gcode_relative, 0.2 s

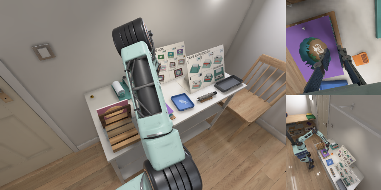R 485 -238 83, -1 1 -100, 100 1 -1, 26. Base. Head -29 46. Camera -10 97 768, 61 -33 -72, -48 -88 0

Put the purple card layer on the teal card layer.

G91 G1 X0.9 Y-0.3 Z-15.2 A0.0 B0.0 C0.0 S11.9
